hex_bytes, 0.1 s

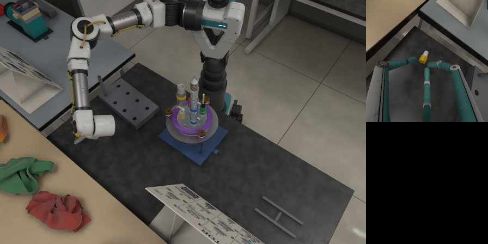R -468 1085 698, -55 74 39, 58 0 82, 25, tips 0 -40 199, 7 4 200, -8 4 200. Base. Camera 1130, -2 82 57, 100 2 0

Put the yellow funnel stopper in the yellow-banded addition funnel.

7F37F985B800800800DB8800800800800800800800800800800800800
